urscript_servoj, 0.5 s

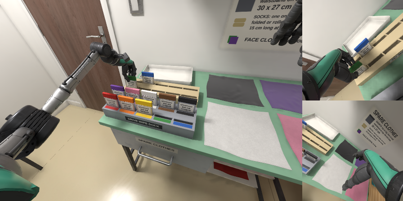R joints 105 41 -52 108 -111 110 -126, 511 -145 1129, 0 0 -100, 100 0 0, 96, tips 15 -12 123, 21 106 124, 4 106 125, -13 107 122, -28 104 102. L joints 64 47 -30 79 55 -70 1, 675 352 900, 8 0 -100, -98 18 -8, 28, tips 15 -25 124, 21 -69 125, 4 -68 125, -13 -69 121, -28 -70 109. Torso joints 179. Base. Head 20 30. Camera 176 31 1231, 69 30 -66, 33 -94 -7
servoj([1.8285, 0.7213, -0.9040, 1.8772, -1.9352, 1.9148, -2.1988]) # right
rq_move(0) # right
set_thumb([0.015, -0.012, 0.123]) # right
set_index([0.021, 0.106, 0.124]) # right
set_middle([0.004, 0.106, 0.125]) # right
set_ring([-0.013, 0.107, 0.122]) # right
set_little([-0.028, 0.104, 0.102]) # right
servoj([1.1141, 0.8188, -0.5186, 1.3753, 0.9653, -1.2256, 0.0239]) # left
rq_move(180) # left
set_thumb([0.015, -0.025, 0.124]) # left
set_index([0.021, -0.069, 0.125]) # left
set_middle([0.004, -0.068, 0.125]) # left
set_ring([-0.013, -0.069, 0.121]) # left
set_little([-0.028, -0.070, 0.109]) # left
set_torso([0.179])
set_base([0.000, 0.000, 0.0000])
set_head([0.3491, 0.5226])

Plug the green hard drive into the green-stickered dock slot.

rq_move(223) # left
set_thumb([0.015, -0.033, 0.124]) # left
set_index([0.021, -0.061, 0.125]) # left
set_middle([0.004, -0.058, 0.125]) # left
set_ring([-0.013, -0.061, 0.121]) # left
set_little([-0.028, -0.060, 0.109]) # left
